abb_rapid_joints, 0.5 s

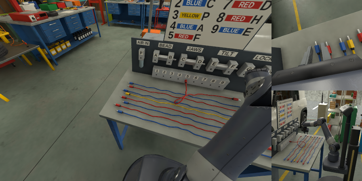R joints 28 44 60 -35 63 76, 544 -386 48, -1 -58 -82, -100 2 1, 27. Torso joints 325. Base. Camera 18 176 531, 66 20 -73, 29 -96 0
MoveAbsJ [27.8,44.1,60.2,-35.5,63.2,76.0], vmax, fine, tool0;
g_MoveTo 26.8;
Set_torso [325.2];
Set_base [0.0,0.0,0.0];

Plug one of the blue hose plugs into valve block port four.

MoveAbsJ [27.5,45.0,61.5,-36.1,61.4,77.2], vmax, fine, tool0;
Set_base [0.2,0.0,0.0];
